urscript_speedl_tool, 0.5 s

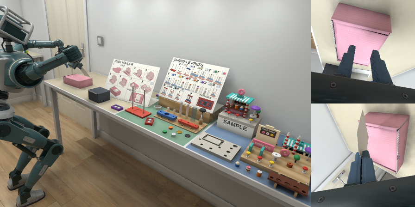R -576 414 1638, 9 66 75, -42 70 -57, 0. L -745 457 1835, 42 86 -27, 54 0 84, 29. Base. Camera 600, 3 39 92, 100 -7 0

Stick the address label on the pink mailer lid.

speedl(in_tool([-0.195, -0.058, 0.148, -0.01, -0.06, -0.06]), a=5) # right
rq_move(255) # right
speedl(in_tool([0.000, 0.000, 0.000, 0.00, 0.00, 0.00]), a=5) # left
rq_move(188) # left
set_base([0.000, 0.000, 0.000])
